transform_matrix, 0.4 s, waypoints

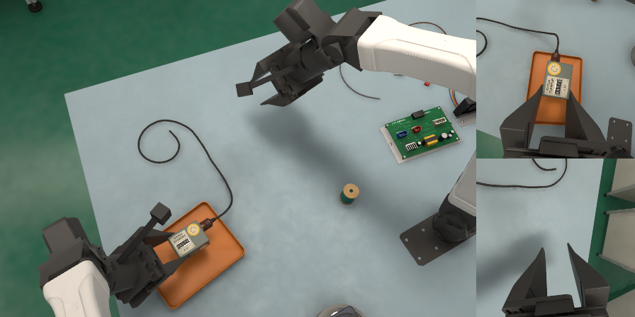R 444 -90 907, 40 21 -89, 90 11 42, 42. L 261 178 872, 4 -59 -81, -100 -9 2, 44. Camera 52 183 1691, 34 -20 -92, -49 -87 1
right matrix: -0.192 0.898 0.395 0.444 0.971 0.114 0.211 -0.090 0.145 0.424 -0.894 0.907; gripper: 0.042
left matrix: 0.078 -0.996 0.038 0.261 -0.804 -0.086 -0.588 0.178 0.590 0.015 -0.808 0.872; gripper: 0.044

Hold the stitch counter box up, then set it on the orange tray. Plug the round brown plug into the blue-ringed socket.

right matrix: -0.192 0.897 0.398 0.444 0.971 0.114 0.212 -0.090 0.145 0.427 -0.893 0.907
left matrix: 0.082 -0.996 0.037 0.252 -0.804 -0.088 -0.589 0.184 0.589 0.019 -0.808 0.839; gripper: 0.035
